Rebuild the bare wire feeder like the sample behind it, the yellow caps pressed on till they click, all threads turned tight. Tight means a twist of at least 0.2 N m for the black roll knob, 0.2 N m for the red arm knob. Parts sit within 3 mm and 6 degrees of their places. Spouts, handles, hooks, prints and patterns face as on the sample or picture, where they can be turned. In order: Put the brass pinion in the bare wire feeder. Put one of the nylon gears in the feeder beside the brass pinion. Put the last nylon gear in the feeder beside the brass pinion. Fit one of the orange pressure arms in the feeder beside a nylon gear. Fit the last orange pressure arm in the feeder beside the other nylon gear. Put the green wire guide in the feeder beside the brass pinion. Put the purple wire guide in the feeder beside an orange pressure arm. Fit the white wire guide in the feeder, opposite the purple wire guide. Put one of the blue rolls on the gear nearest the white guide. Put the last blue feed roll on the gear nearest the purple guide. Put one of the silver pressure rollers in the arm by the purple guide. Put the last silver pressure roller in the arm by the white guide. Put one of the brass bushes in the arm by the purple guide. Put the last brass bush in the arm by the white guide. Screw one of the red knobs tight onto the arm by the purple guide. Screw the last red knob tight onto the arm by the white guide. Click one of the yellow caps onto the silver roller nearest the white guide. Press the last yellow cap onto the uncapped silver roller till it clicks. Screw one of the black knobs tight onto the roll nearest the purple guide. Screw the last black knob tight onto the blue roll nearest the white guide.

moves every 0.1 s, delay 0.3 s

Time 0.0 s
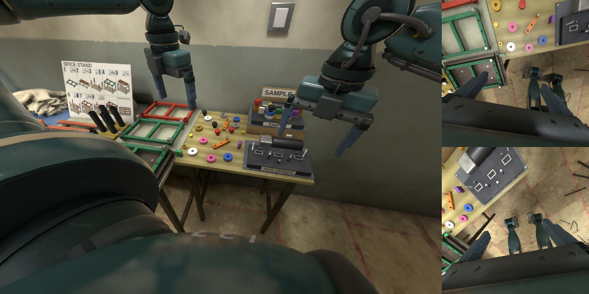C543 R551557314500600499582499442110e599520260 L470550350500600501582500442110e406498310

hold
B504500500
B516501499
B532501497
B546501496
B555502495
B558502495
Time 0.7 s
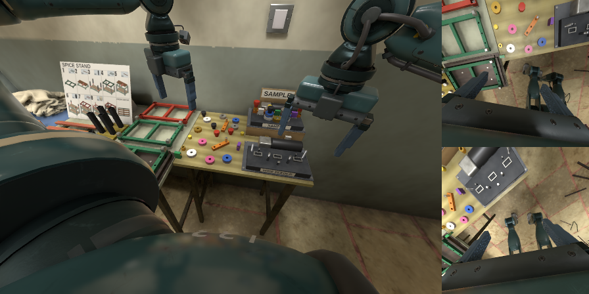C543 R551557314501600500582499442110e599520260 L470549350501600501581500442110e406498309

B557502495
B550502496
B538501497
B523501498
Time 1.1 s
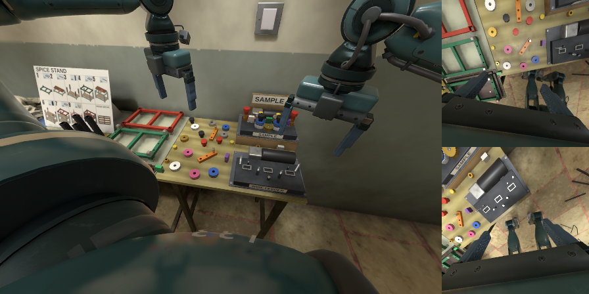C543 R551557314501600499582499442110e597520258 L470550350500600501581500442110e404498307

hold
hold
hold
hold
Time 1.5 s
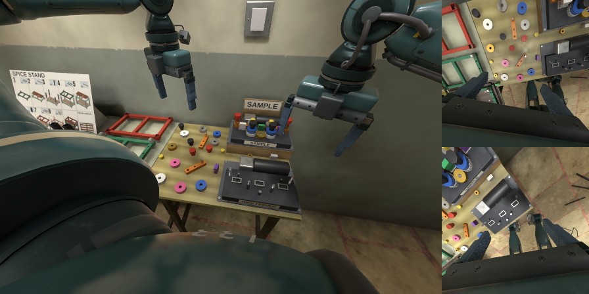C543 R551557314500600499582499442110e599520260 L470550350500600501581500442110e406498309

hold
hold
hold
hold
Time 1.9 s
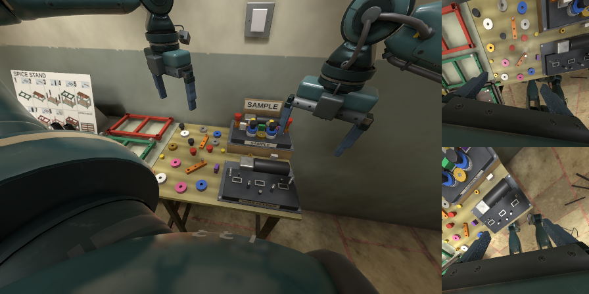C543 R551557314500600499582499442110e599520260 L470550350500600501581500442110e406498310

L499500500
L497500501500498499500
L495500501500497499500
L492500501500496499500
L490501501499494498500
L488502502499493497500e490508494
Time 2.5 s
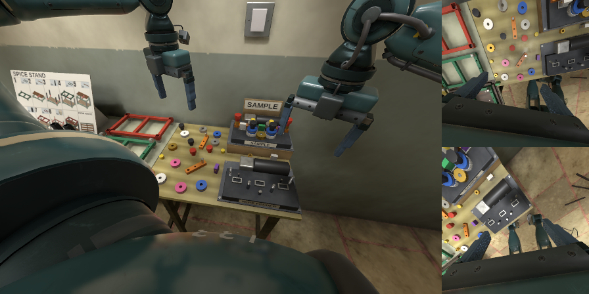C543 R551557314500600499582499442110e599520260 L469550350501600501582500443110e405499309

L487503502499492497500
L487503501499491497500
L486505501498491496500
L487507501498491496500
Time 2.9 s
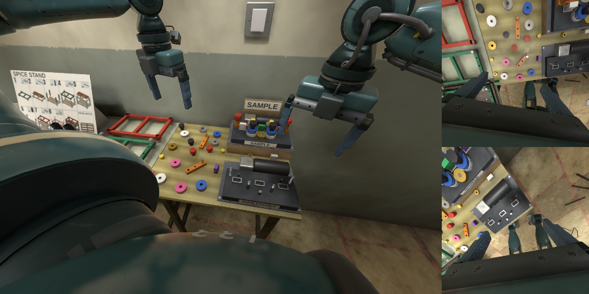C543 R551557314500600499582499442110e599520260 L465550350504600500586497449110e402502308

L488508501497491496500e488521497
L491510500496491495500e489524499
L493511500496491495500e489528500
L496512499496492495500e493525502
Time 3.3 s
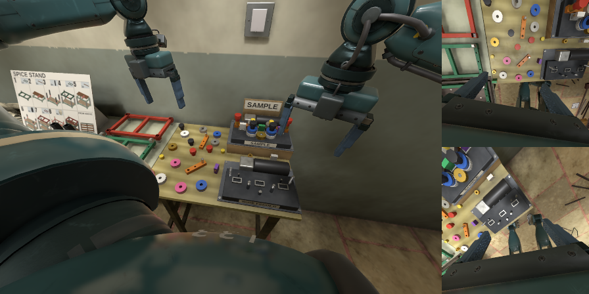C543 R551557314500600499582499442110e599520260 L460552351510600499592490461110e397508305

L500513499495493496500e495527505
L504513499495494496500e498527508
L508512499495495496500e501525510
L511511499495497497500e504524513
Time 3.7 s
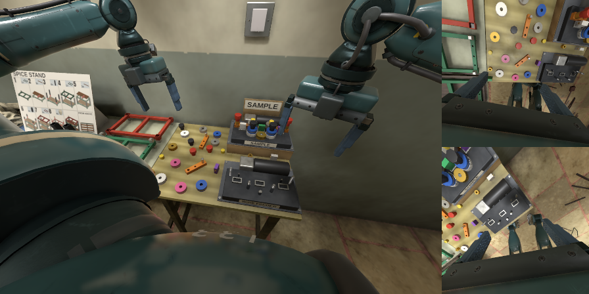C543 R551557314500600499582499442110e599520260 L457557351518598495595481474110e392519305

L514510499496498498500e506523515
L517509499496499499500e509519517
L519506499497499500500e512515518
L520504500498500502500e514513519
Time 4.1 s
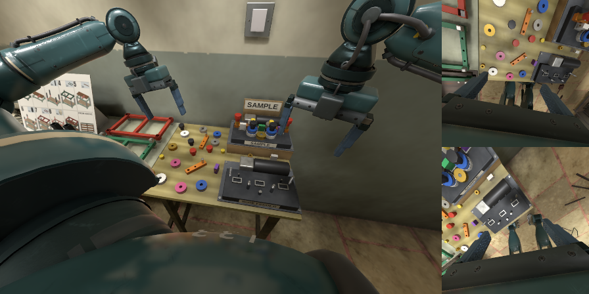C543 R551557314500600499582499442110e599520260 L460562351524596489595474483110e392530309

Re499499500 L520502500499501502500e515509519
Re500499499 L520500500500501503500e516504518
L519497499501501504500e517501517
Re500500500 L518495500502501505500e517497517
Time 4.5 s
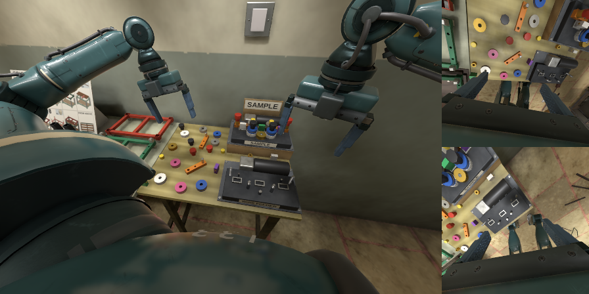C543 R551557314500600499582499442110e599520260 L467564350524596485595474485110e397537317

Re500501500 L516495500502501505500e516493515
L515493501503501505500e516491513
L512493501504500506500e514490511
L510492501505500506500e514489510
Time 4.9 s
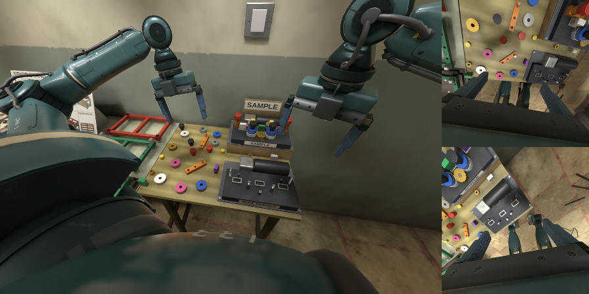C543 R551557314501600499582499442110e599520260 L475564350518597486596479483110e404538324

L508492501505500505500e513487508
L507492502504499505500e510487506
L505493502504499505500e509489505
L504493502504499504500e508490504
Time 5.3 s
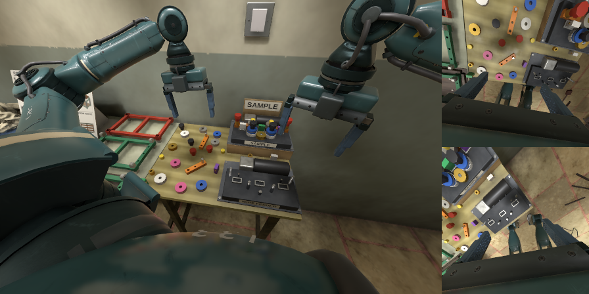C543 R551557314500600499582499442110e599520260 L481561351510599491598489482110e410533329

L503494501503499503500e506493503
L502495501502500503500e505492502
L501497501502500502500
L501498501
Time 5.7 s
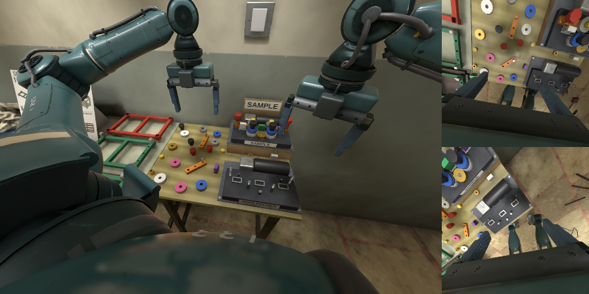C543 R551557314500600499582499442110e599520260 L483557351503600497598497483110e414528331

hold
hold
R508500499e504494495 L495495503
R517500498e509491489 L489491507500500500496
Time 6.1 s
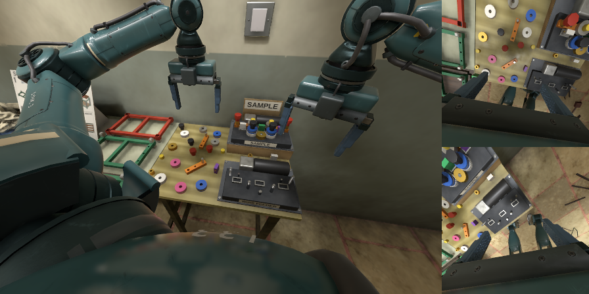C543 R551557314500600499582499442110e599520260 L484556352500600500599500483110e415526332

R524500498e512494487 L478496513
R526500498 L469507518500500500483
R529500498 L463518521
R531500497 L461526521500500500474
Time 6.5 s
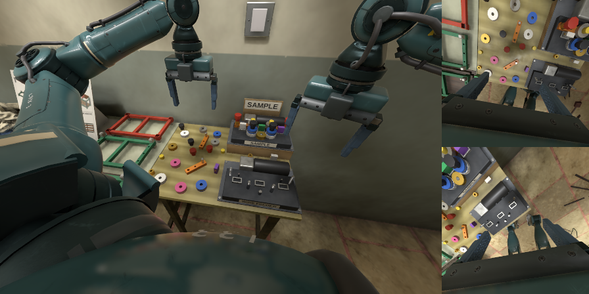C543 R555557313500600499582499442110e601518258 L481554354500600500599500483106e415526332

R534500496e514494482 L463532521
R536500496e513491481 L466537520501500501474
R537499497 L470540518
R539500497 L472544516501500500490
